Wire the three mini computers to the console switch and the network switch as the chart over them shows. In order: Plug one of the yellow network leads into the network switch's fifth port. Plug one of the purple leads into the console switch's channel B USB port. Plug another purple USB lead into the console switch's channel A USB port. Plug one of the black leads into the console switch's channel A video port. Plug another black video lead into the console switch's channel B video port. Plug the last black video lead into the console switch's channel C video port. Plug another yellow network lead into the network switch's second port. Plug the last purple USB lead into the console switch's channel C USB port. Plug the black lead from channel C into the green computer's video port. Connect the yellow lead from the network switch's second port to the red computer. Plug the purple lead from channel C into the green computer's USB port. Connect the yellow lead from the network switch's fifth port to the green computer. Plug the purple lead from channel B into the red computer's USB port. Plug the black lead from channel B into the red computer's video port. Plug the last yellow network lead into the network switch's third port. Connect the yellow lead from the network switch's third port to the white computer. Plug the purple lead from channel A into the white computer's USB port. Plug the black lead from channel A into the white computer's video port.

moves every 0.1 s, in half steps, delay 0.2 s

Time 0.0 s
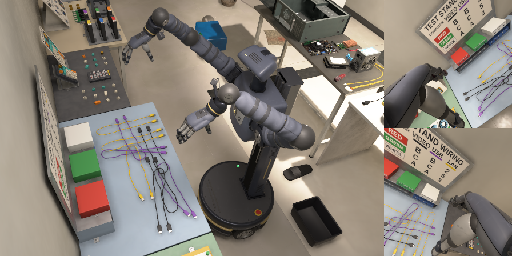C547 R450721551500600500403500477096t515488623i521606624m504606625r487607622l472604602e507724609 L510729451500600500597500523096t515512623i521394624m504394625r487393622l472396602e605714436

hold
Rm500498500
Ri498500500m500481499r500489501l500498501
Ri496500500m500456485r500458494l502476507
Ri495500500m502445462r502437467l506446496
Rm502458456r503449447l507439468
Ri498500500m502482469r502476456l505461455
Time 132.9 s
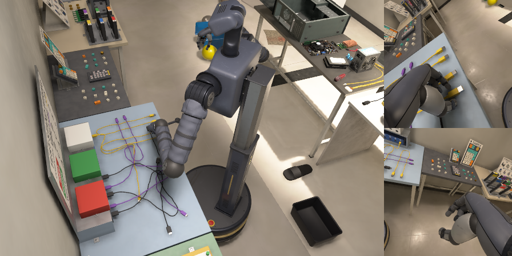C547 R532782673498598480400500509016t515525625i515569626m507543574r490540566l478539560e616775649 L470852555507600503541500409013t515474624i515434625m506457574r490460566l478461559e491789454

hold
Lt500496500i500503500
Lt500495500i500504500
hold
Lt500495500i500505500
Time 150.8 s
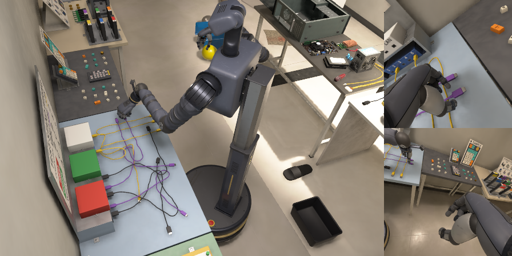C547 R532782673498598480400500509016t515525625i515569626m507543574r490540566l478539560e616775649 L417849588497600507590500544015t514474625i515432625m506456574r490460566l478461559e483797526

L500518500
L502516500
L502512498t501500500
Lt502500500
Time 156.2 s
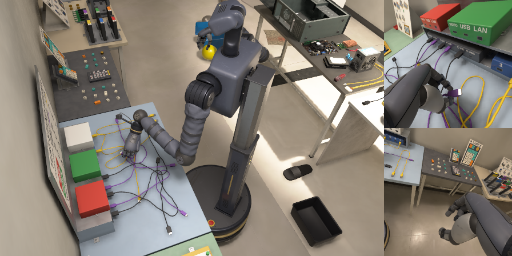C547 R532782673498598480400500509016t515525625i515569626m507543574r490540566l478539560e616775649 L428839506468595502503499600001t509465624i520442626m507455562r490457556l478458551e506805481

L481512481498474500500t513482494i496519491e486508541
L484508493498482500500i491513494
L492502498500490500500t514490497i493515493
L498500500t517486497i500520491
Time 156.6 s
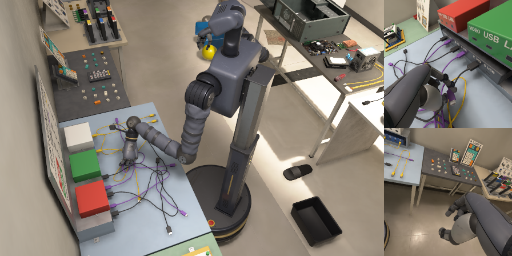C547 R532782673498598480400500509016t515525625i515569626m507543574r490540566l478539560e616775649 L425841495467594492477500597000t501454619i523447625m507455562r490457556l478458551e505806487

L500500500500500500500
hold
hold
hold
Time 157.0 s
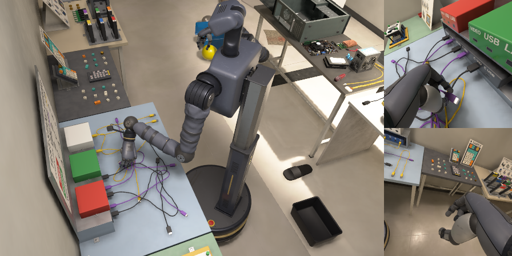C547 R532782673498598480400500509016t515525625i515569626m507543574r490540566l478539560e616775649 L425842495467594492474500597000t499462622i518446625m507455562r490457556l478458551e504806488

hold
hold
hold
L488502489502496504500
L471506475506494508500t516479494i502518492
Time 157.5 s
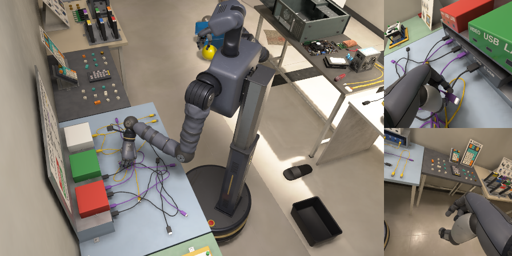C547 R532782673498598480400500509016t515525625i515569626m507543574r490540566l478539560e616775649 L424842495467594492474500597000t499463622i518446625m507455562r490457556l478458551e504806487

L461508468510492510500
L456508464510490512500
L456510462509490514500
L456508464509492512500
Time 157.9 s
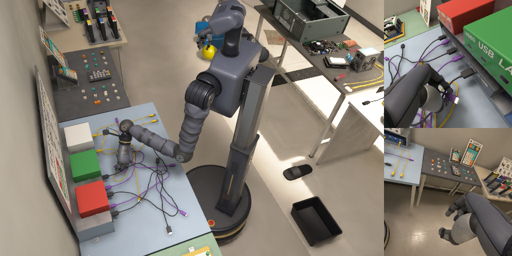C547 R532782673498598480400500509016t515525625i515569626m507543574r490540566l478539560e616775649 L416843489462592495469492595000t499463622i517446625m507455562r490457556l478458551e501806487

L461506472506496508500e478492491
L467504479502498506500e478492491
L469502481500498506500t517478494i503519491
L465502479
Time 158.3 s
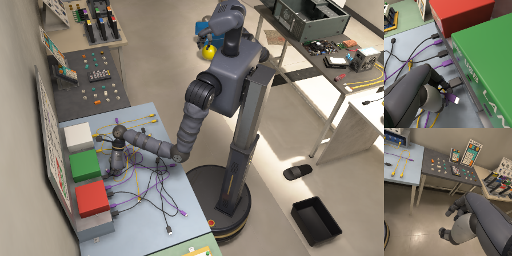C547 R532782673498598480400500509016t515525625i515569626m507543574r490540566l478539560e616775649 L410845485457590498465486593000t499464622i516447625m507455562r490457556l478458551e498805486

L463502480
L461498480
hold
hold
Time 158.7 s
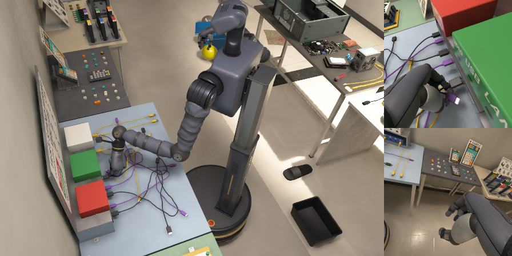C547 R533783673498598480400500509016t515525625i515569626m507543574r490540566l478539560e616775649 L411846485458591498464485592000t500464623i518448625m507455562r490457556l478458551e497805487

L447494472509496514500
L435490467519490517500
L432488465513492517500
L490512492496502498500
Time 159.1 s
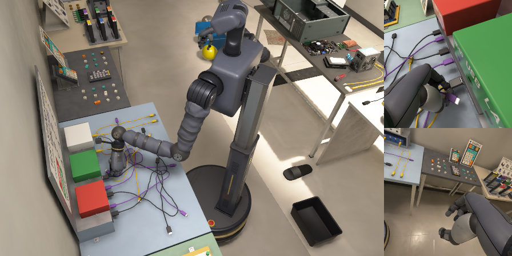C547 R534783674498598480400499509016t515525625i515569626m507543574r490540566l478539560e616775649 L410846485456590503459477589000t500464623i517446625m507455562r490457556l478458551e497805488

hold
L488516489498506496500
hold
hold
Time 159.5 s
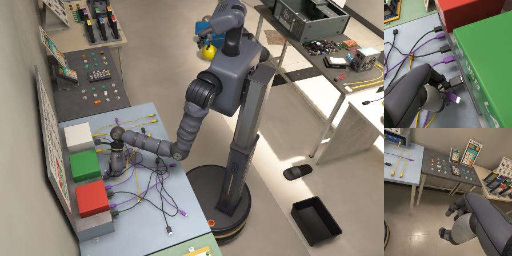C547 R531782673499598481400500508016t515525625i515569626m507543574r490540566l478539560e616775649 L410847485458591502459479589000t501464623i520449625m507455562r490457556l478458551e498805489

hold
hold
L486500491
hold
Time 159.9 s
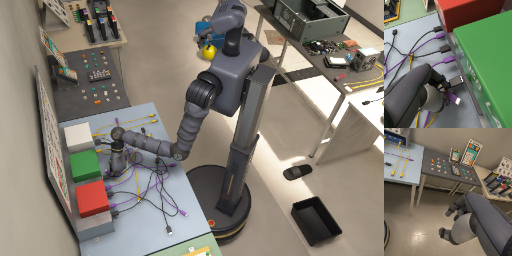C547 R532783673498598480400500509016t515525625i515569626m507543574r490540566l478539560e616775649 L411847485458591502459479589000t501464623i520448625m507455562r490457556l478458551e498805488

hold
hold
hold
hold
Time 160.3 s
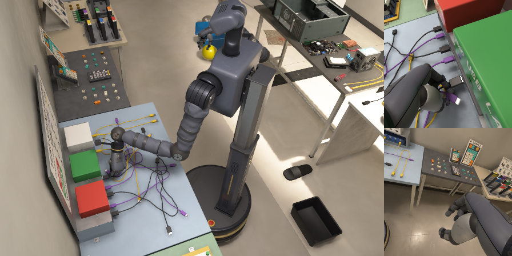C547 R532782673498598480400500509016t515525625i515569626m507543574r490540566l478539560e616775649 L411847485458591502459479589000t501464623i520448625m507455562r490457556l478458551e498805489

hold
hold
hold
hold
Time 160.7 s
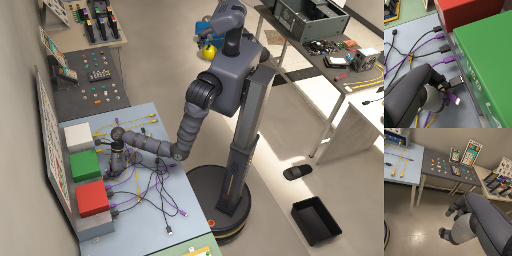C547 R532782673498598480400500509016t515525625i515569626m507543574r490540566l478539560e616775649 L411847485458591502459479589000t501463623i520449625m507455562r490457556l478458551e498805489

hold
hold
hold
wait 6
L469494477510520506500
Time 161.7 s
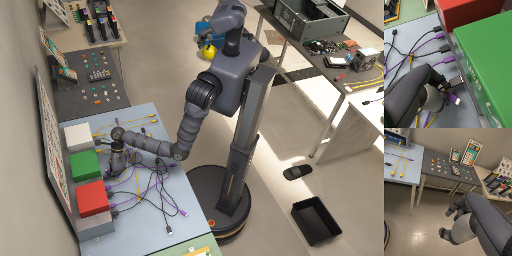C547 R532782673498598480400500509016t515525625i515569626m507543574r490540566l478539560e616775649 L411847485458591502459479589000t501463623i520449625m507455562r490457556l478458551e498805489

L454488464520534507500e500488444
L451486466516526509500
L455496474
L486512489502504498500
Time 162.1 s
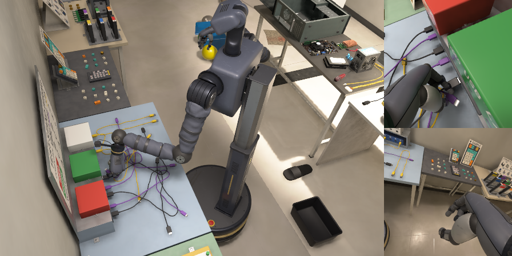C547 R533782673498598480400500509016t515525625i515569626m507543574r490540566l478539560e616775649 L406844482455588517474469591000t498463622i520453623m507455562r490457556l478458551e498803482

hold
hold
hold
hold
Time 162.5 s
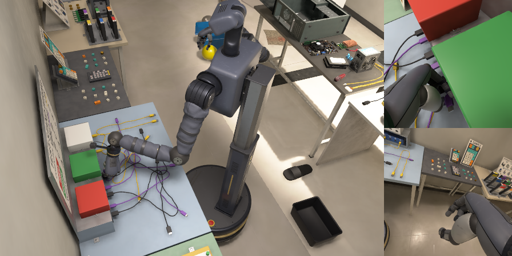C547 R532783673498598480400500509016t515525625i515569626m507543574r490540566l478539560e616775649 L404845482456588518475468592000t495457619i520459620m507455562r490457556l478458551e497803481

L500500496t508492497i500501501
hold
Li500501500
Lt508491497i500503499
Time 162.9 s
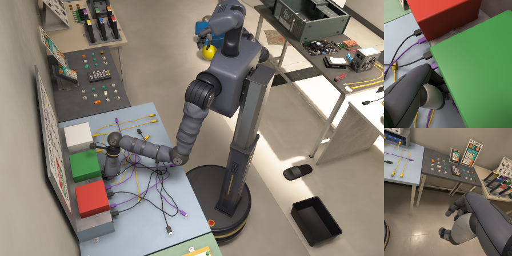C547 R532782673498598480400500509016t515525625i515569626m507543574r490540566l478539560e616775649 L404845481456588519475468591000t509450620i520464618m507455562r490457556l478458551e497803481

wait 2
Lt508490496i501503498
hold
Lt508493498i500501500m500500499r500499499l500500499
Lt506501501i499492504m500499497r500499498l500499498
Lt505505503i499489506m500500499r500500499l501500500
Lt505504502m500501503r500501502l501501502
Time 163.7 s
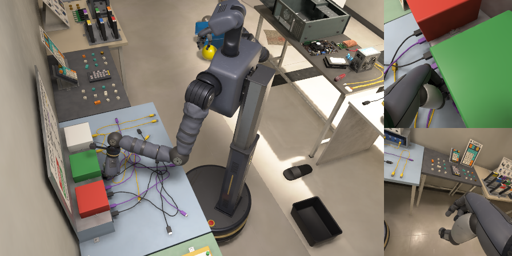C547 R532782673498598480400500509016t515525625i515569626m507543574r490540566l478539560e616775649 L404845481456588519475468591000t509451620i519464619m507455562r490456555l478458550e497803481

Li500490505m500502505r500502504l501502504
Lt505503501i500491504m500501505r500501504
Lt506496499i501498501m500500504r500501503l501501503
Lt506496500i500497501m500500503r500501502
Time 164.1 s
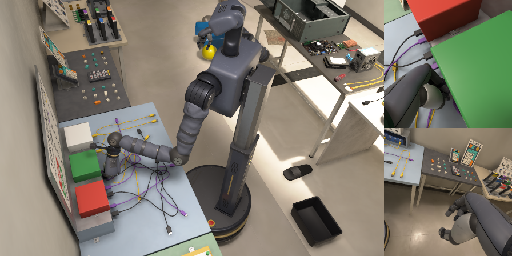C547 R532782673498598480400500509016t515525625i515569626m507543574r490540566l478539560e616775649 L404845481456588519475468592000t508453621i519461621m507456565r490458558l478459553e498803481

Lt506493499i501500500m500500501
Lt507484494i502509495m500500498r500499499l500499499
Lt508484494m500500497r500499498l500499498
Lm500500497r500499497
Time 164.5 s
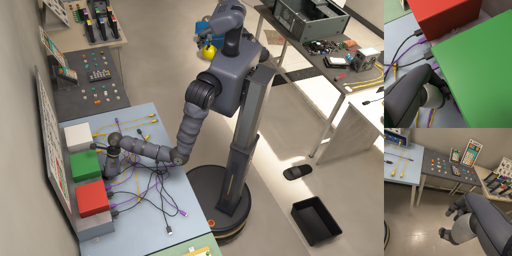C547 R532782673498598480400500509016t515525625i515569626m507543574r490540566l478539560e616775649 L404845481457588519475468592000t509452621i520462621m507456567r490459560l479460554e498803481

Lt507492498i500502499m500500497l500499498
Lt507501501i500493503r500499498l500499498
Li500494503m500500499l500500499
Lt505502501i499492503m500500501r500500501l501501501
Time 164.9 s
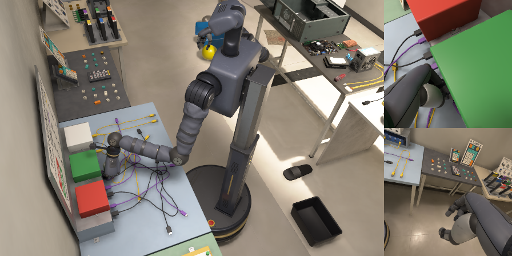C547 R532782673498598480400500509016t515525625i515569626m507543574r490540566l478539560e616775649 L404845481457588519475468592000t509451622i520462621m507455564r490457557l478458551e498803481

Li500493503m500500502r500501502l501501502
Lt504505502i499487505m500501505r500502505l501501504
Lt505498500i500494503m500501505l500501504
Lt506491497i501501500m500500503r500501502l500501502
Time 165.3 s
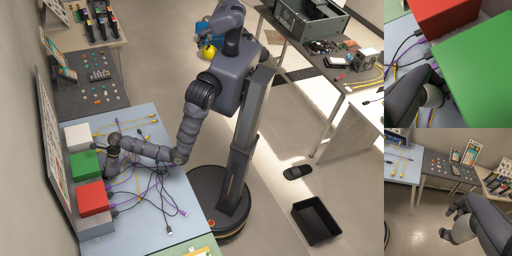C547 R532782673498598480400500509016t515525625i515569626m507543574r490540566l478539560e616775649 L404845481457588519475468592000t508453622i519461621m506456566r490458559l479459553e498803481

Lt507484494i502508496m500499498r500499498l500500499
Lt507485494i502510495
Lm500500497r500499497l501499498
Lt508486494m500500497r500499498l500499498
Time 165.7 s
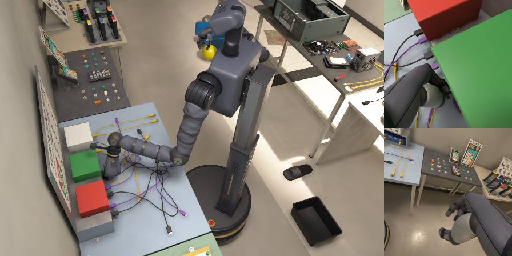C547 R532782673498598480400500509016t515525625i515569626m507543574r490540566l478539560e616775649 L404845481456588519475468592000t508450621i519462621m506455567r490458559l478460554e497803481

Lt509486495i502509495r499499498l500499498
Lt508486494i502508495m500500497r499499498
Lt508491497i502503499l500499498
Lt508491496m500500498
Lt507495497i501499500m500500498r500499498
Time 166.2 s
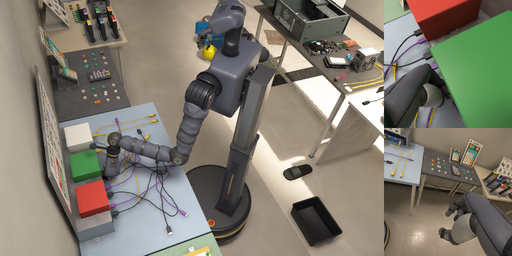C547 R532782673498598480400500509016t515525625i515569626m507543574r490540566l478539560e616775649 L404845481456588519475468591000t508450621i519463620m506455564r490457557l478459552e497803481

Lt506504501i500491504m500500498l500499499
Lm500501501r500500501l501501501
Lt506497500i500496502m500501503r500502503l501501503
Lt506497500i500495502m500501504
Lt507485495i502509495m500500502
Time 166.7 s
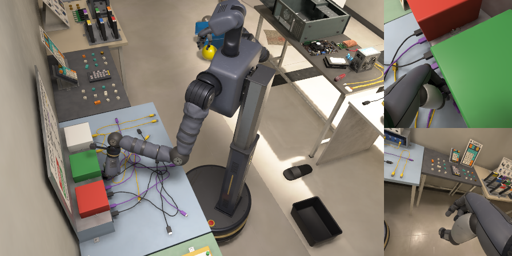C547 R532782673498598480400500509016t515525625i515569626m507543574r490540566l478539560e616775649 L404845481457588519475468592000t508452621i519462621m506455563r490457556l478458551e497803481

Lt508485495m500500499r500499499l500500499
Lm500499498r500499498
hold
Lt509486494i502508495m500500498l500499499
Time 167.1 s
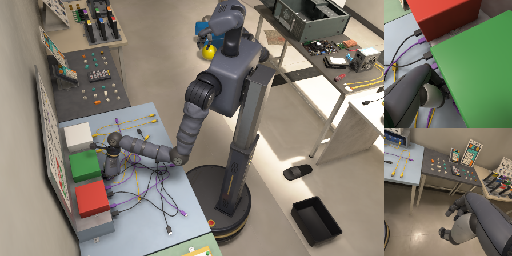C547 R532782673498598480400500509016t515525625i515569626m507543574r490540566l478539560e616775649 L404845481456588519475468592000t508450621i519463620m506456565r490458558l478459553e497803481

hold
Lr500499499
hold
Lt508487495i501506497m500500499
Lt507496500i500498500m500499497r500499498l500499498
Lt506503503i499492503m500500498l500500499
Li500492502m500501501r500501501l501501501
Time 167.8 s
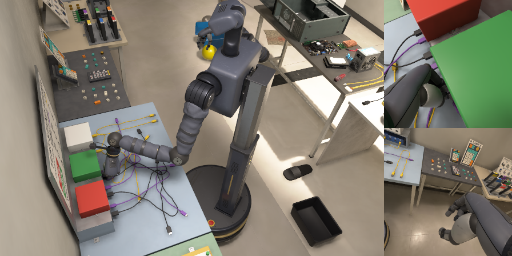C547 R532782673498598480400500509016t515525625i515569626m507543574r490540566l478539560e616775649 L404845481456588519475468591000t508450621i519463620m506455563r490457556l478458551e497803481

Lt507497500i500497501m500502504r500502504l501502503
Lt508489496i500502499
Lt508484493i501506497m500501502r500500501
Li502508496m500501500r500499499l500499499
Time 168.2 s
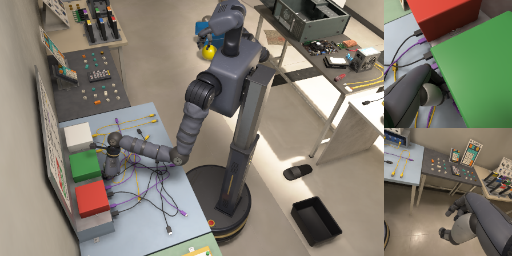C547 R532782673498598480400500509016t515525625i515569626m507543574r490540566l478539560e616775649 L404845481456588518475468592000t508451623i519462619m506455563r490458557l478459552e497803481

Lt508485494i501508497m500500499r500499498
Lt509485494
hold
Li502509495
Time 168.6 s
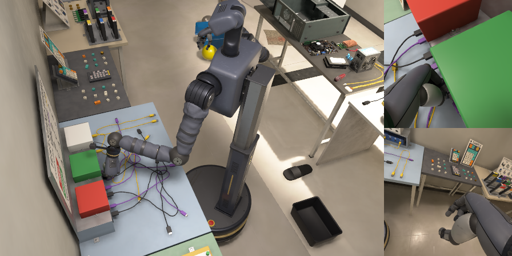C547 R532782673498598480400500509016t515525625i515569626m507543574r490540566l478539560e616775649 L404845481456588519475468592000t508450622i519463620m506455563r490457557l478458551e497803481

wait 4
Lt508487495i502507496m500500499r500499499l500500499
Lt507496499i500498501m500499498r499499498l500499498
Lt507503501i500492504m500500499l500499499
Lm500501502r500501501l501501501
Lt506507501i499485505m500502504r500502504l501502503
Lm500502507r500502506l501502505
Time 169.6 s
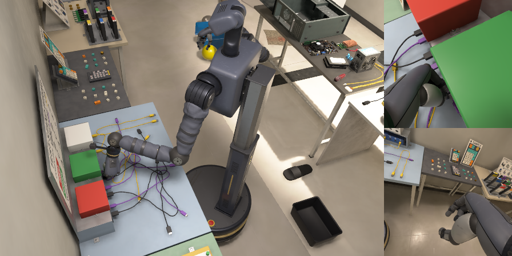C547 R532782673498598480400500509016t515525625i515569626m507543574r490540566l478539560e616775649 L404845481456588519475468592000t508452622i519462621m506454562r490456555l478457550e497803481

Lt505506502m500501507r500502507l501502506
Lt505503501i500489504m500501506l501501505
Lt505502501m500500503
hold
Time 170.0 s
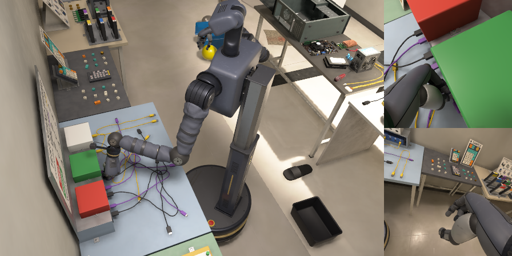C547 R532782673498598480400500509016t515525625i515569626m507543574r490540566l478539560e616775649 L404845481456588519475468592000t508454621i519460621m506456570r490459562l479460556e498803481

Li501490504
Lt504502501
Ll500500499
Lm500500499r500500499
Li501490504
Lt503503501
hold
Li502490504
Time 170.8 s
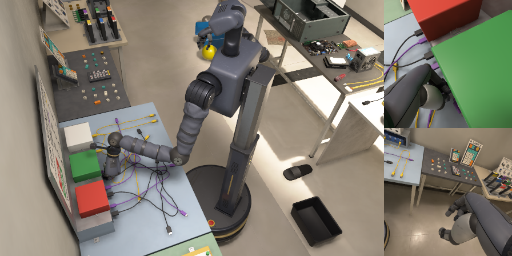C547 R532782673498598480400500509016t515525625i515569626m507543574r490540566l478539560e616775649 L405845481457588519475469592000t508454621i520460622m506457571r490459563l479461557e498803481

Lt503502501
Lm500500499r500500499l500500499
hold
Lt502502501m500500499
Lm500500499r500499499
hold
hold
Li502490504
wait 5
Li503490504
hold
hold
hold
hold
Lt501502501
hold
L494496496t501502500
L498490500
L502480502
